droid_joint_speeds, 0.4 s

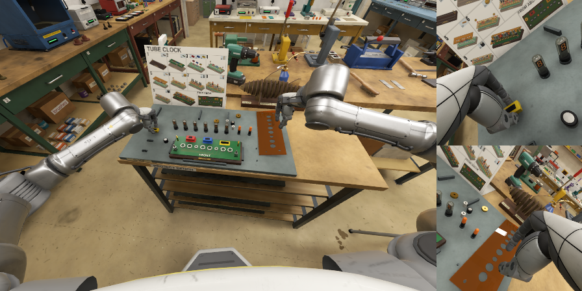R joints 44 71 -42 137 49 -86 71, 566 -270 160, 0 0 -100, 100 -1 0, 13, tips 15 30 135, 16 71 135, 7 47 81, -11 43 72. L joints 39 50 -40 107 40 -71 42, 689 262 37, -1 0 -100, -98 19 1, 3, tips 16 -37 134, 17 -66 135, 7 -47 76, -11 -43 68. Torso joints 719. Base. Head -4 50. Camera 133 -6 554, 64 -5 -77, -7 -100 0

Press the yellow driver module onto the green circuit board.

[0.10, -0.08, -0.02, -0.15, 0.14, 0.24, -0.46, 0.88, 0.000, 0.000, 0.000, 0.000, 0.000, 0.000, 0.000, 0.000, 0.000, 0.000, 0.000, 0.000, 0.10, -0.03, 0.00, 0.16, 0.00, -0.21, 0.13, 1.00, 0.000, 0.000, 0.000, 0.000, 0.003, -0.003, 0.000, -0.001, -0.007, 0.000, -0.003, -0.013, 0.000, 0.000, 0.000, 0.000, 0.00, 0.00]
